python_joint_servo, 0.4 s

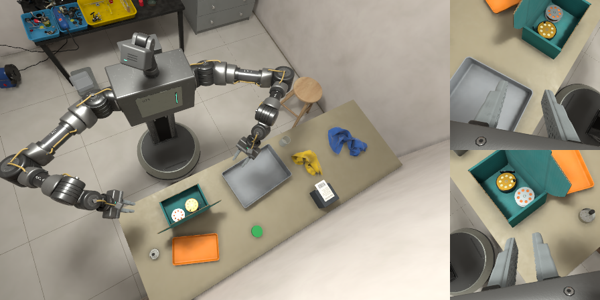R joints 97 62 -79 112 -70 14 -100, 533 -292 278, 27 49 -83, 91 -41 6, 20. L joints 112 58 -99 116 -58 14 -89, 530 253 293, 28 -49 -82, -90 -44 -4, 45. Torso joints 735. Base. Camera 741 -94 1367, -25 26 -93, 42 90 14
right.servo_j([1.692, 1.074, -1.382, 1.953, -1.217, 0.245, -1.749])
right.gripper.move(0.020)
left.servo_j([1.962, 1.007, -1.730, 2.021, -1.015, 0.251, -1.550])
left.gripper.move(0.045)
torso.move(0.735)
base.move(0.000, 0.000, 0.000)

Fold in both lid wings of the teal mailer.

right.servo_j([1.897, 0.669, -1.829, 1.460, -1.261, 0.381, -2.136])
left.servo_j([1.941, 0.548, -1.860, 1.599, -1.153, 0.334, -1.785])
left.gripper.move(0.020)
